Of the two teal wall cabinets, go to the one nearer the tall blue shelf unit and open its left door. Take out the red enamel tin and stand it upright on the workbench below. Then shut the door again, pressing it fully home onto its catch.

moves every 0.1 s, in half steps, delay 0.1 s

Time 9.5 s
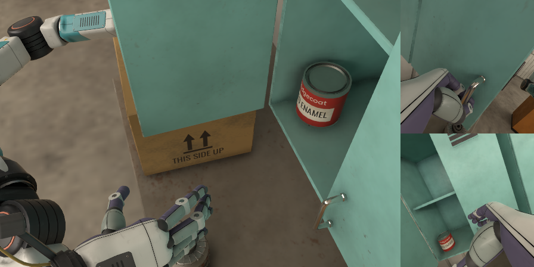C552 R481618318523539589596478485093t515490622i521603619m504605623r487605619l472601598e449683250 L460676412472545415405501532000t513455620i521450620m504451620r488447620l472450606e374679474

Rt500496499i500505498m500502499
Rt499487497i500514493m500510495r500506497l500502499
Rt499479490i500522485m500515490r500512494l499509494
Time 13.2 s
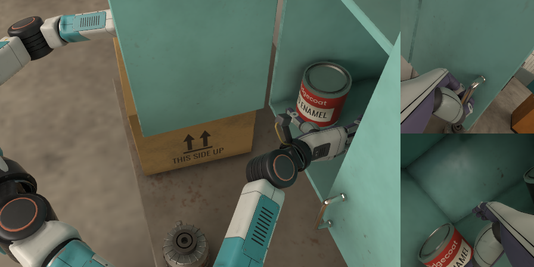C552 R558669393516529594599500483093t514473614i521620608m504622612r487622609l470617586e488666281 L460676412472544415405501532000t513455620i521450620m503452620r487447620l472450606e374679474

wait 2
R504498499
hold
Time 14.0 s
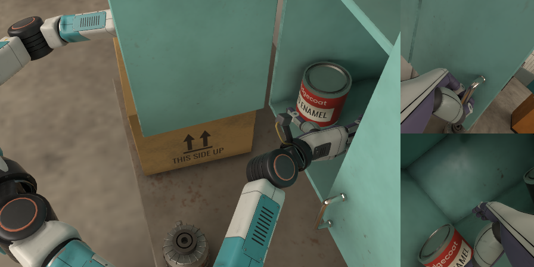C552 R559669392517529594598500483093t514473614i521620608m504622612r487622609l470617586e488666281 L460676412472544415405501532000t513455620i521450620m503452620r487447620l472450606e374680474

R504504511t501506503i500495504m500495504r500494504l501497503
R508508522t501506502m500495504
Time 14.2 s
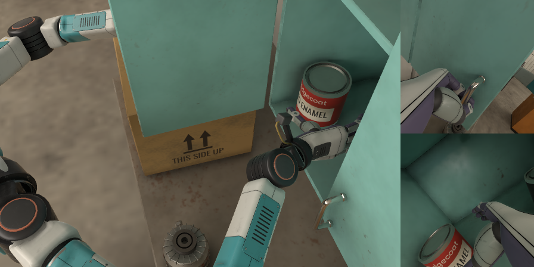C552 R559669393517529594598500483093t515474615i521619609m504620613r487620610l471616586e488666281 L460676412472544415405501532000t513455620i521450619m503452620r487447620l472450606e374680474

R510510531498498500500t500504502i500498501m500499500l501496504e515494526 Le504500499
R510510539t500515505i500494502m500497500r500499501
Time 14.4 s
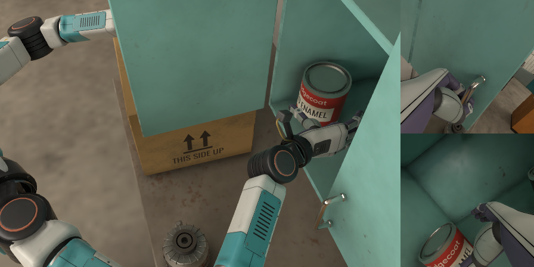C552 R560670396516530594599500483093t515478616i521615612m504617616r488617612l471614588e489666283 L460676412472544415405501532000t513455620i521450619m503452620r487447620l472450606e374680474

R510510541500498500500t500498499i500499501m500499501l500499501
R509514545t500499499i500501500m500501500l500499501
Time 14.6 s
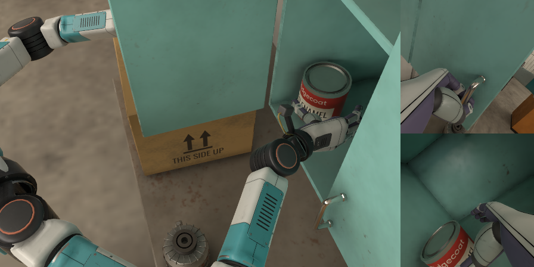C552 R560671400516530594599499484093t515485619i521613613m504616615r488616613l472612590e491665286 L460676412472544415405501532000t513455620i521450619m503452620r487447620l472450606e374680474

R511510545502498500500t500506502i500494503m500496502
R511510545t500497498i500501500m500499500
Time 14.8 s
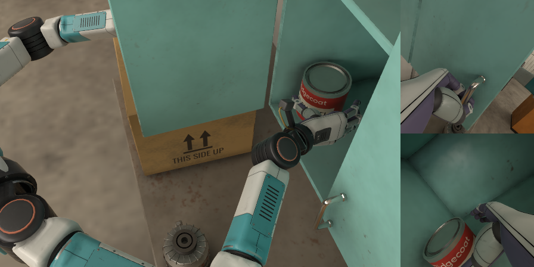C552 R561672405515530594599500485093t515481618i521614613m504617616r488616613l472612591e493665290 L460676412472544415405501532000t514455620i521450619m503452620r487447620l472450606e374680474

R510510543500498500500t500497499
R508508540t500494497i500504498
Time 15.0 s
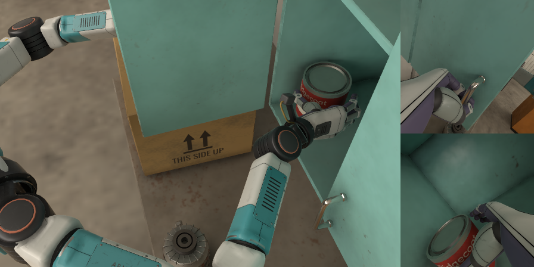C552 R562673410514530595599500485093t515484619i521612614m504614617r488616613l472612591e495666295 L460676412472544415405501532000t514455620i521450619m503452620r487447620l472450606e374680474

R507506534t500499499i500498501m500500501r500498501l500499501
R505504524t500504502i500493504m500497503r500494503l500496504 Lt510466477
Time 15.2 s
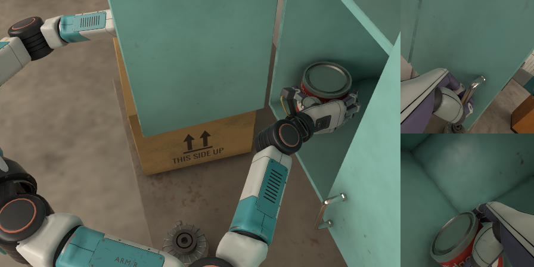C552 R563674415513530595599500486093t515480617i521614613m504615616r488616613l472612591e497666299 L460676412472544415405501532000t514455620i521450619m503452620r487447620l472450606e374680474

R503502513i500494503
R503502507t500504502i500499501m500495503r500496503l500496503
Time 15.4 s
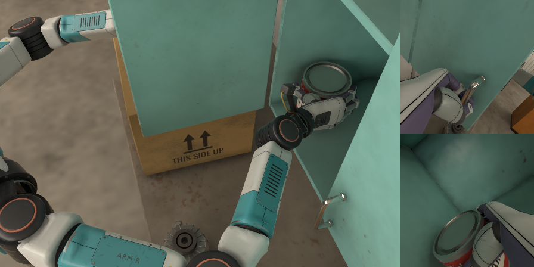C552 R563674417514530594599500486093t515482618i521611615m504614618r488613615l472609593e498666301 L460676412471544415405501532000t514456620i521450619m503452620r487447620l472450606e374680474

Ri500501499m500494503r500497502l500496503
Rr500497502l500494504
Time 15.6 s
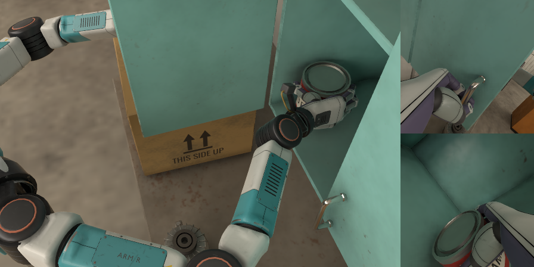C552 R564675417514530595599500486093t515484619i521610615m504611620r488611616l472607595e498667302 L460676412471544415405501532000t514456620i521450619m503452620r487447620l472450606e374680474

Rt500502501m500495503r500495503
Rt500502502m500496502l500495503
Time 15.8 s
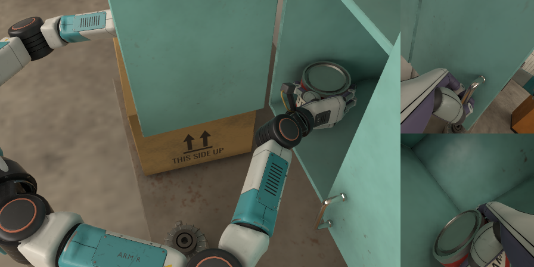C552 R563675418514530595599500486093t515485619i521611614m504607621r488609618l472603597e498667302 L460676412472544415405501532000t514456620i521450620m503452620r487447620l472450606e374680474

Rt500503502m500496501r500495501
Rt500498499m500498500r500499500
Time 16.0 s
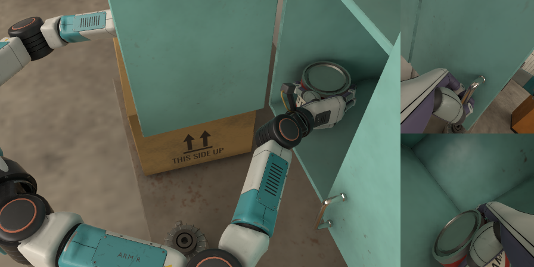C552 R564675417514530595599500486093t515486620i521612614m504605623r488607619l472601599e498667302 L460676412472544415405501532000t514456620i521450619m503452620r487447620l472450606e374680474

Rt500508501i500496501m500498500r500498501l500501500
Rt501509502i500496502r500498501l500501500
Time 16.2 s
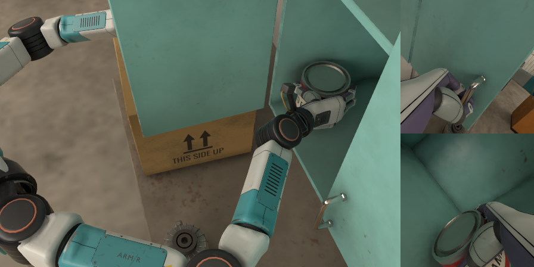C552 R564675417514530595599500486093t515486620i521611614m504605623r488606619l472600599e498667302 L460676412471544415405501532000t514456620i521450619m503452620r487447620l472450606e374680474

Rt501510502i500495502m500497501r500499500
Rt500509502m500496501r500497501l500499500
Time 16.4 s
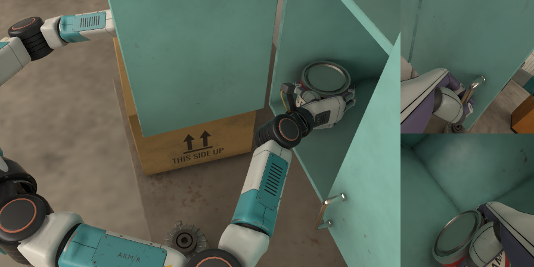C552 R563675417514530595599500486093t515489621i521609615m504605622r488607619l472601599e498667302 L460676412472544415405501532000t514455620i521450620m503452620r487447620l472450606e374680474

Rt500510502i500496502m500495501
Rt500510502m500494501
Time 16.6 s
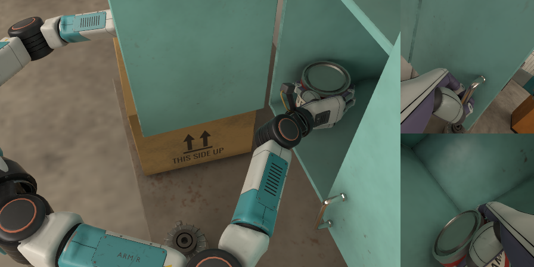C552 R563675418514530595599499486093t515489621i521609615m504605623r488607619l472600599e498667302 L460676412472544415405501532000t514456620i521450620m503452620r487447620l472450606e374680474

Rt500512502i500495502r500496501
Rt500513502i500494502m500494501
Rt500515502
Rt500516502i500494502m500493501r500496501
